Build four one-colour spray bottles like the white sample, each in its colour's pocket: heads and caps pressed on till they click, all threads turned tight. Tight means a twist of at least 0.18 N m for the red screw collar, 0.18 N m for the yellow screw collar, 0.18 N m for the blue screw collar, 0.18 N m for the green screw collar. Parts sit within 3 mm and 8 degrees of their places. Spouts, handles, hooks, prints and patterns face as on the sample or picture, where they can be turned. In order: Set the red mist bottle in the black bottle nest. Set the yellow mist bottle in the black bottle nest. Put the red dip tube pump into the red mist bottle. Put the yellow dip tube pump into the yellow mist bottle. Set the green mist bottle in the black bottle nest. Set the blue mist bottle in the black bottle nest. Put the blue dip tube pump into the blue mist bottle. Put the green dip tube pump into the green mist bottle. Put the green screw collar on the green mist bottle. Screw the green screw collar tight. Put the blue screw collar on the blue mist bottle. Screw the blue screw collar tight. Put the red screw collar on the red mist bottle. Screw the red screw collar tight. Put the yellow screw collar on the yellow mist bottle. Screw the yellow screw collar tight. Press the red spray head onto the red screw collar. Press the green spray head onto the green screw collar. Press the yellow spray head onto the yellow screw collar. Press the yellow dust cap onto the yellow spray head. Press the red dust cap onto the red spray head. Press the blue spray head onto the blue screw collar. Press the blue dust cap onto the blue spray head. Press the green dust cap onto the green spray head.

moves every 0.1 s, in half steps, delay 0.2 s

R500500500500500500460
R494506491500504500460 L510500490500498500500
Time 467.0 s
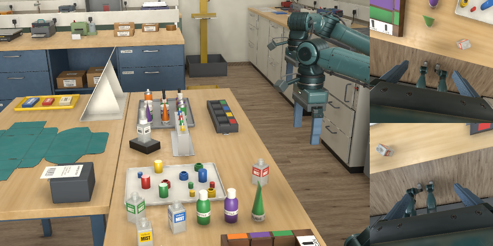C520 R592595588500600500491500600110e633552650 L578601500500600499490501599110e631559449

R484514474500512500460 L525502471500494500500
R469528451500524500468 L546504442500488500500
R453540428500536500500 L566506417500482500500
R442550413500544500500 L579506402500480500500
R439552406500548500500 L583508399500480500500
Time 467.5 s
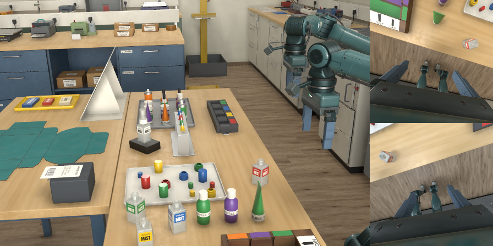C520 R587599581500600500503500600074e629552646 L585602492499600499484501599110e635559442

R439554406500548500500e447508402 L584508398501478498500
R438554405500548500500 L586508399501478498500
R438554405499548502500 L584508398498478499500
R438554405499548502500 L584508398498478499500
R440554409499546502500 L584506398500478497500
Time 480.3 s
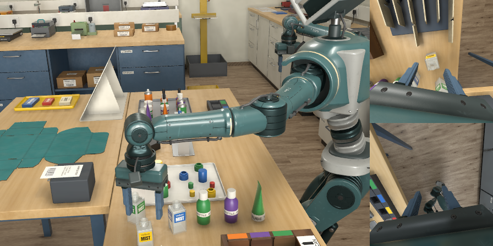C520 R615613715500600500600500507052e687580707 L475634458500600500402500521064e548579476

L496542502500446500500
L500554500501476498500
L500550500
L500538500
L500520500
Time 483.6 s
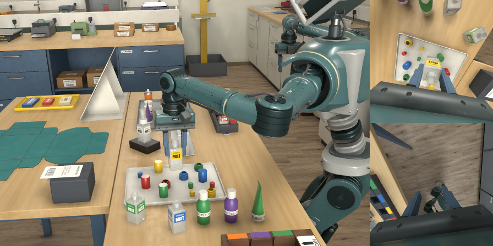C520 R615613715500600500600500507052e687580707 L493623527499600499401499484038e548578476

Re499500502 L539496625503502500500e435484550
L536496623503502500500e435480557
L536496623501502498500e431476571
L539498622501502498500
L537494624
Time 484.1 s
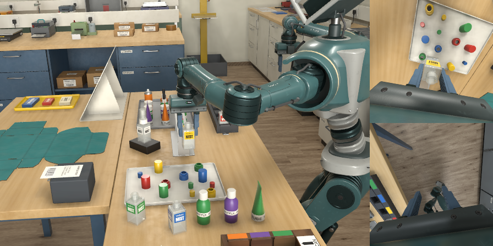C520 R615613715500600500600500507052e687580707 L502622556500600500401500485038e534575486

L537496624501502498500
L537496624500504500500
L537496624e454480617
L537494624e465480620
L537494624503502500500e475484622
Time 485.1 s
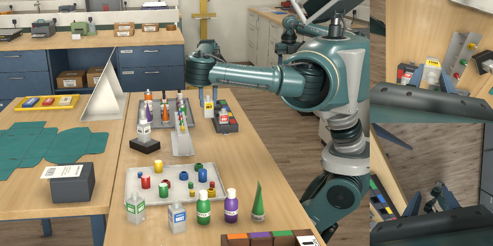C520 R615613715500600500600500507052e687580707 L520620622501600499401500489038e511567544

L536496623
L536496623
L534504619502502501500
L533518613
L526538592500502500500
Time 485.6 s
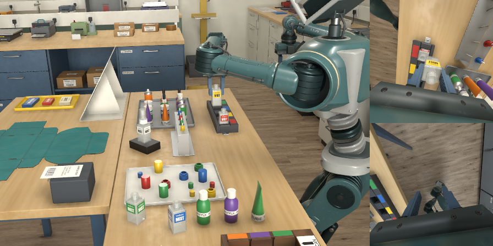C520 R615613715500600500600500507052e687580707 L530619654500600499400500491038e519567577

L517558563
L506566536
L500562514
L498546503
L500522500
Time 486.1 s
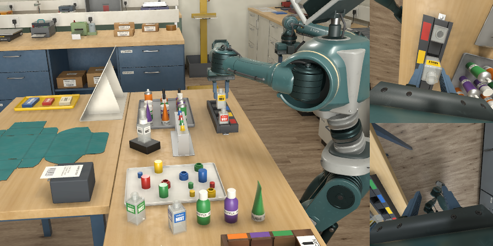C520 R615613715500600500600500507052e687580707 L535631672500600499400500492038e533573598

hold
hold
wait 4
L497512500
L496524502500502500500
L498534503
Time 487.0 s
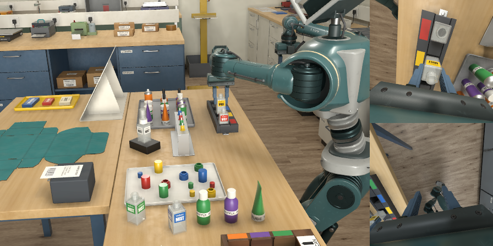C520 R615613715500600500600500507052e687580707 L535636673500600499400500492038e533577598

L499538502
L500534500
L500524500
L500512500
hold
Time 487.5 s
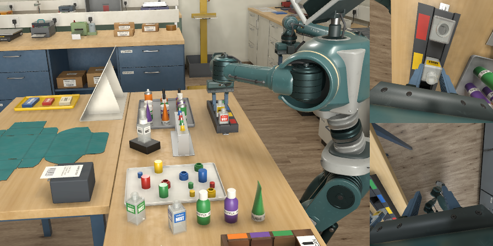C520 R615613715500600500600500507052e687580707 L534644673500600499400500493038e534582599

hold
L498502499500500500514
hold
hold
L500502500
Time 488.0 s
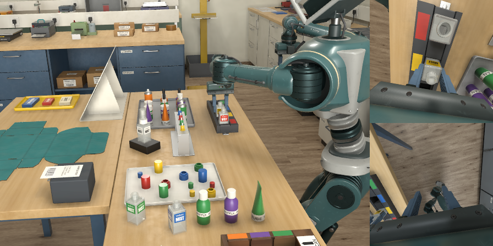C520 R615613715500600500600500507052e687580707 L534645673500600500400500493039e534582599

L500488500
L500468500
L498442499
L498418496
L481418479500500500483
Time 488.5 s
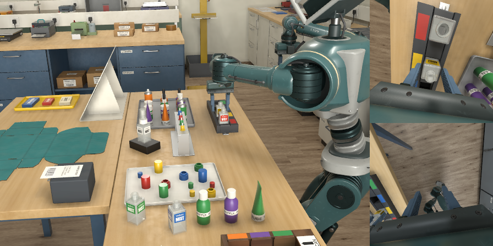C520 R615613715500600500600500507052e687580707 L534643673500600500400500493052e534580599

L454440448
L432464423
L422478413
L421484410
L423488411
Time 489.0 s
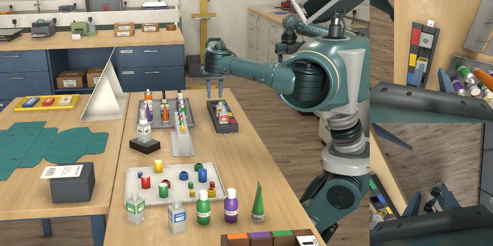C520 R615613715500600500600500507052e687580707 L526626663499600500400499493035e525571589

L421488410
L421486410500500500500
L421486410
L423490414e483490420
L439502430
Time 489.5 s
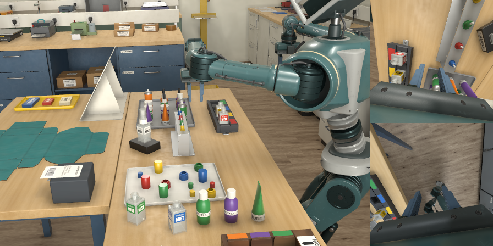C520 R615613715500600500600500507052e687580707 L506622639500600500400500493035e514569565

L462522456
L484528481
L495518497
L498504499
L500500500
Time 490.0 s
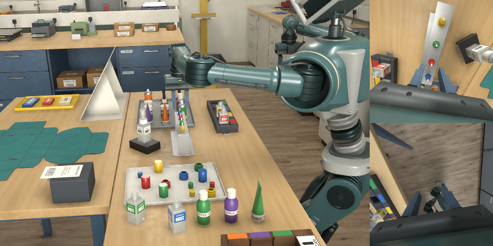C520 R615613715500600500600500507052e687580707 L493624624500600500400500493035e511570552

hold
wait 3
L500510500
L500522500
L500532500
L502536501
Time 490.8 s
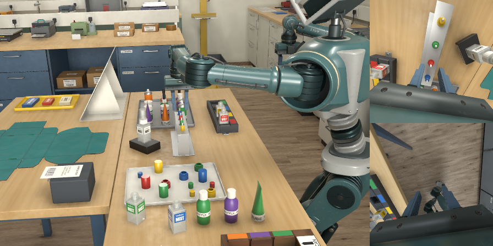C520 R615613715500600500600500507052e687580707 L492625624500600500400500493035e511571552

L503532500
L500524500
hold
L500504500
hold
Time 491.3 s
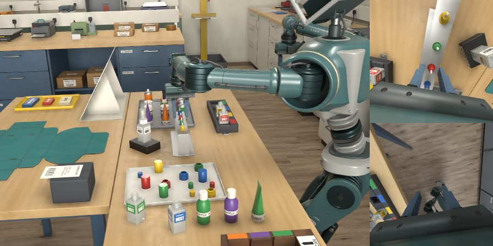C520 R615613715500600500600500507052e687580707 L493633624500600500400500493035e510574552

hold
hold
hold
L500500500500500500466
hold
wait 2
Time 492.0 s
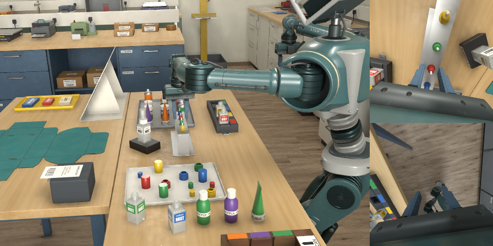C520 R615613715500600500600500507052e687580707 L493634624500600500400500493028e510575552

hold
hold
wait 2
L500486500
L500462500
L500432500
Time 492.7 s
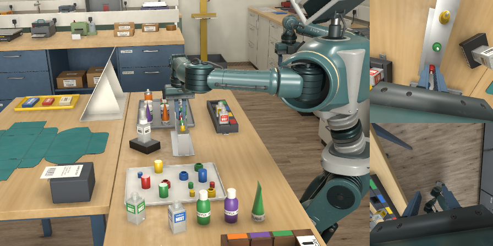C520 R615613715500600500600500507052e687580707 L493633624500600500400500493013e510574552

L498406499
L511396508
L532406520
L562434537
L591468554500502500500
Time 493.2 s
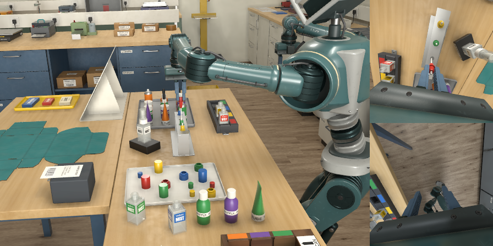C520 R615613715500600500600500507052e687580707 L494613625500600500400500493013e511566552

L609492567
L615502569
L615502569
L612500567e533482575
L593510556e529490562
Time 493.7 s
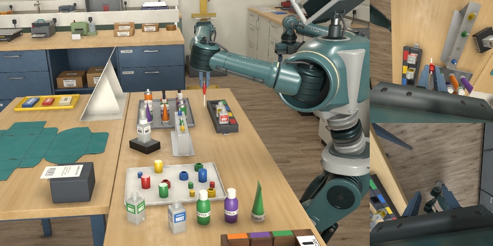C520 R615613715500600500600500507052e687580707 L519607641499600500400499493013e515561565

L561528535
L527534517
L508518506
hold
hold
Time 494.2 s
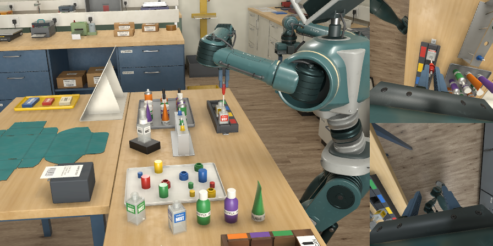C520 R615613715500600500600500507052e687580707 L536612651500600500400500493013e521561578

L498500499
hold
hold
hold
L499514502
L496530502
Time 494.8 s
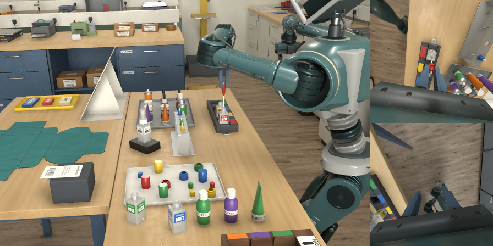C520 R615613715500600500600500507052e687580707 L536612651500600500400500493013e520561578

L497544500
L500548500
L500552500
L500552500
L500550500
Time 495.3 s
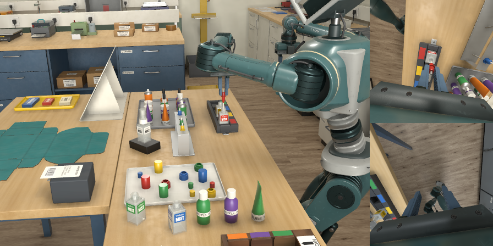C520 R615613715500600500600500507052e687580707 L536622652500600500400500493013e520566579

L500544500
L502534501
L502526501
L500514500
hold
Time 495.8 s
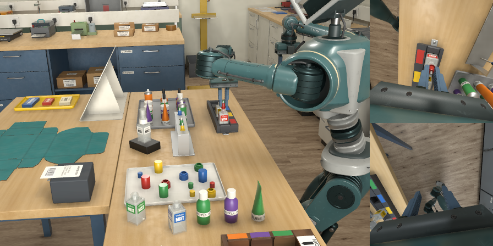C520 R615613715500600500600500507052e687580707 L536632652500600500400500494013e519571579

hold
L500502500500500500514
hold
hold
hold
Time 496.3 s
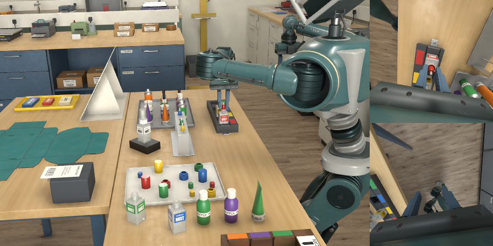C520 R615613715500600500600500507052e687580707 L536634652500600500400500494023e519572579

L500488500
L500470500
L491448491
L480434476
L463442452500500500508
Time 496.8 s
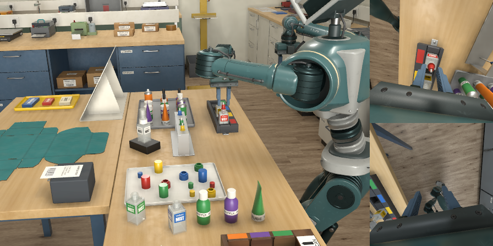C520 R615613715500600500600500507052e687580707 L536629651500600500400500494027e519571579

L444470426
L430492412
L428500408
L428500405
L429502406
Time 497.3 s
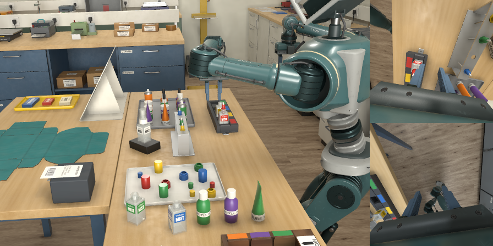C520 R615613715500600500600500507052e687580707 L521620632500600501400500493035e512566558

L428502408499500502500
L428500408e501500408
L428500408
L428502411
L443514428
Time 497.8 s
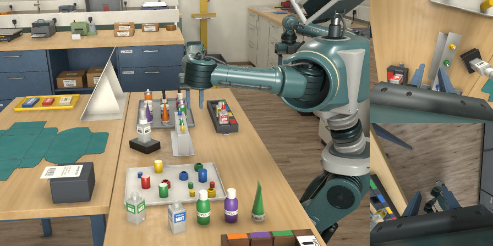C520 R615613715500600500600500507052e687580707 L505620610499600501400499494035e511567537

L467528457
L487530484
L496516495
hold
L500500500
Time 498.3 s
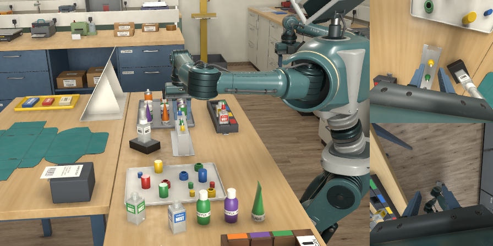C520 R615613715500600500600500507052e687580707 L495625597500600500400500494035e513570524

hold
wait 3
L502520501
L500538503
L500544503
L500536500
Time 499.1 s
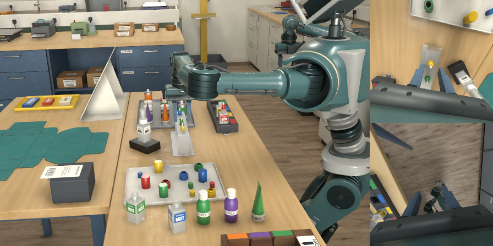C520 R615613715500600500600500507052e687580707 L495628597499600500400499494035e512571524

L500522500
hold
hold
hold
L500500500500500500466
hold
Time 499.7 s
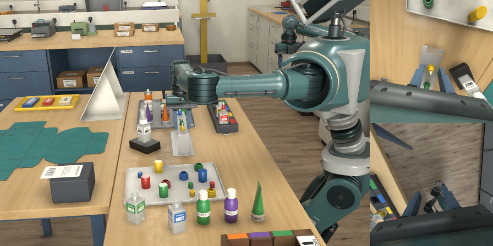C520 R615613715500600500600500507052e687580707 L495634597499600500400499494035e512574524

hold
hold
hold
hold
hold
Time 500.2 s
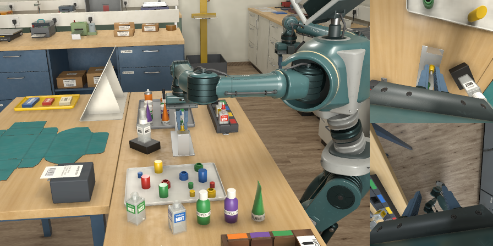C520 R615613715500600500600500507052e687580707 L495634597499600500400499494013e512574524

hold
L500486500
L500466500
L500438500
L500412500e503460502
L504400508e502454514
L512402521e502454526
L525428547
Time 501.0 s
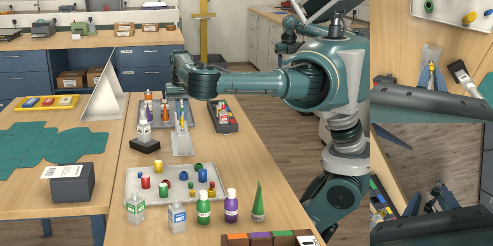C520 R615613715500600500600500507052e687580707 L495619597499600500400499494013e513567525

L543464582
L557490604
L561500611500502500500
L561500611
L559500610
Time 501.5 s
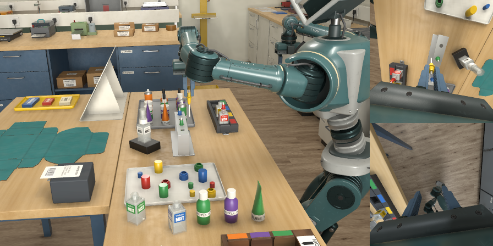C520 R615613715500600500600500507052e687580707 L504607615499600500400499494013e512561544

L561500611
L561502611
L561500611
L560500609
L559500607
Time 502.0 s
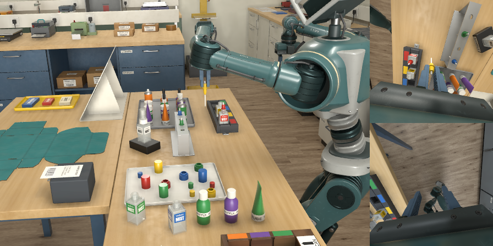C520 R615613715500600500600500507052e687580707 L520607645499600500400499494013e519560574

L557502606
L547512587
L528528554
L510530524
L500518507
